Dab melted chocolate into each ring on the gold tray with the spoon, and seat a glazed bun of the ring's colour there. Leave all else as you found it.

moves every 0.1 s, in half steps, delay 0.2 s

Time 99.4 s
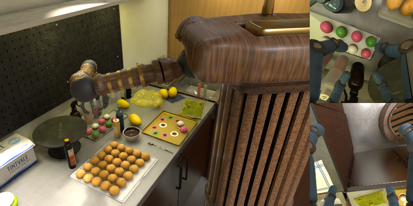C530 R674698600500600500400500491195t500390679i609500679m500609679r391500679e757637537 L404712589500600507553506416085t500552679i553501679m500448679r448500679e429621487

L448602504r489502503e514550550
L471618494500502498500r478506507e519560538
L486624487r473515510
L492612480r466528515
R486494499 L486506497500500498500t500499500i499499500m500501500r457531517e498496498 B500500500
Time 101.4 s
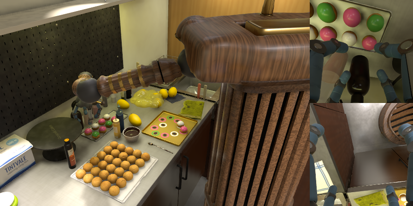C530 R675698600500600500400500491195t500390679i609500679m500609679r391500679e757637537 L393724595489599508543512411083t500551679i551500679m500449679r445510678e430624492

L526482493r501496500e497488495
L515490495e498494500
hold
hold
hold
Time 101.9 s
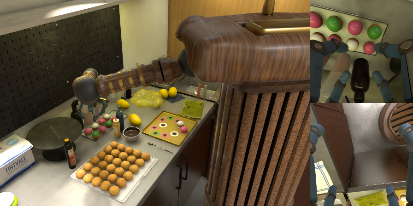C530 R675698600500600500400500491195t500390679i609500679m500609679r391500679e757637537 L400720593489599508544512411083t500551679i551500679m500449679r448500679e429622489

L504500499500496500500t500501500i501500500m500499500
L506500499500488498500
L508502502500478498500
L508506502499470496500
L512508502499462494500
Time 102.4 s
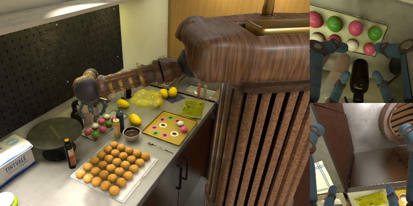C530 R675698600500600500400500491195t500390679i609500679m500609679r391500679e757637537 L401720593490599507550511414084t500552679i552500679m500448679r448500679e429623490

L514510501499454494500e505516517
L514510501499450494500e505516517
L514510501499448494500e505518515
L514510501499448494500e507522516
L514510503499450494500e507520514
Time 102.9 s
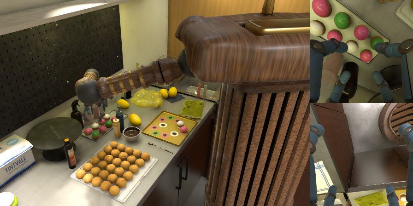C530 R675698600500600500400500491195t500390679i609500679m500609679r391500679e757637537 L404723594494600502581507442085t500552679i552500679m500448679r448500679e431628494

L514512501499450494500
L514512501499450494500
L512510502501450494500
L512512500501450494500e508522510
L510512500499450494500e506514509
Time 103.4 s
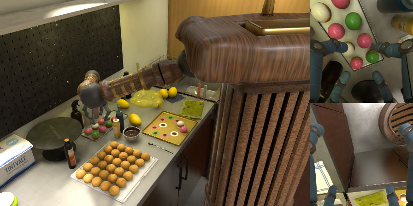C530 R675698600500600500400500491195t500390679i609500679m500609679r391500679e757637537 L407727595500600500599500488085t500552679i552500679m500448679r448500679e433634496

L508510500499450494500
L510512500499450494500
L508514500499454496500
L512528500500468498500
L516542501500482498500
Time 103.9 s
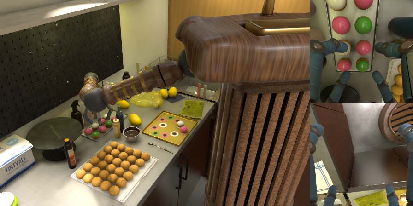C530 R675698600500600500400500491195t500390679i609500679m500609679r391500679e757637537 L410731596506600501593494536085t500552679i552500679m500448679r448500679e436640497

L512540500e510518512
L506526499e504508509
L502512498e503504505
hold
R503500496
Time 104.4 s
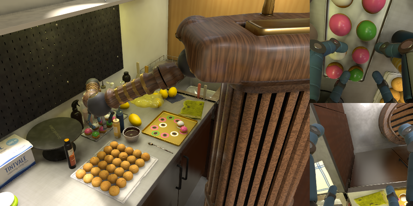C530 R675698600500600500400500491195t500390679i609500679m500609679r391500679e757637537 L412740596507600501588493547085t500552679i552500679m500448679r448500679e438645498

hold
Lt500497500i497500500m500503500r502500500
L503504496t500492500i492500500m500509500r508500500
L501512496t500488500i488500500m500512500r511500500
L501524496t500488500i488500500m500512500r512500500
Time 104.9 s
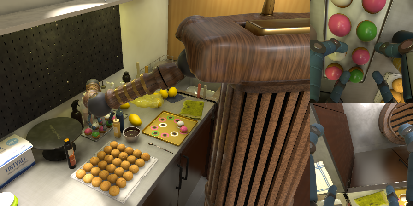C530 R675698600500600500400500491195t500390679i609500679m500609679r391500679e757637536 L412740596507600501588493547081t500550679i551500679m500449679r449500679e438645498

L501530496t500488500i488500500m500513500r512500500
L503524496t500488500i488500500m500513500r512500500
L502514498t500488500i488500500m500513500r512500500
L500506498t500495500i494500500m500506500r507500500
Li498500499m500503499r501500499
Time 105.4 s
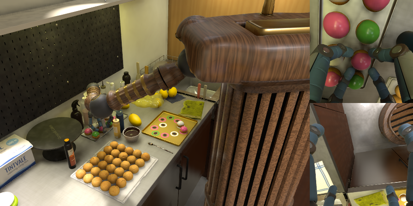C530 R675698600500600500400500491195t500390679i609500679m500609679r391500679e757637536 L412747596507600501588493547043t500531679i533500679m500468679r467500679e440648500

Lt500496497i494500497m500507496r506500497
Lt500495497i493500496m500508496
L502500498
L502488498r506500497
L502474498i494501498e492486498
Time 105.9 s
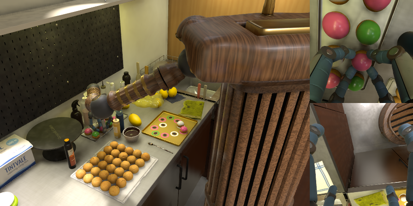C530 R675698600500600500400500491195t500390679i609500679m500609679r391500679e757637536 L412747596507600501588493547039t500529679i530500679m500471679r469500679e440649500

L500448498e485474493
L500422498e482466488
L500398498e480460486
L502384498e478450487
L508378500e475442491
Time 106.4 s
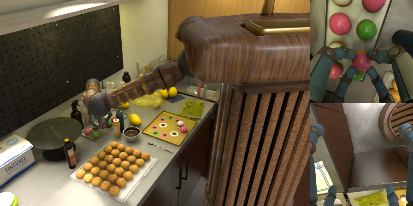C530 R675698600500600500400500491195t500390679i609500679m500609679r391500679e757637536 L412734596507600502588493547038t500529679i530500679m500471679r469500678e436641496

L518376504e478446496
L539384508500502498500e484456501
L563394513500506498500e486460509
L588418520498518500500e490468520
L607444524498528500500i495500498m499505498e494478531
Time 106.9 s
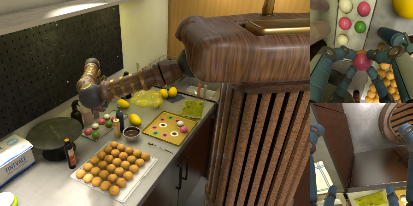C530 R675698600500600500400500491195t500390679i609500679m500609679r391500679e757637536 L418702597507600502589493546038t500529679i530500679m500472679r470500678e431628493

L619470526498530498500e498492538
L623488527498528498500e503506546
L623502527500526498500e506510552
L623510527500526498500e509512557
L622518525500526498500e514518564
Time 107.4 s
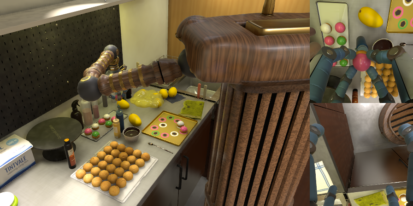C530 R675698600500600500400500491195t500390679i609500679m500609679r391500679e757637536 L449691604506600500597494523037t500528679i529500679m500472679r470500678e430626502

L620526524500526498500e517522567
L617534526500526498500e521526569
L615540525500526498500e526528573
L612546523500526500500e530528573
L610550522500526500500e534530574
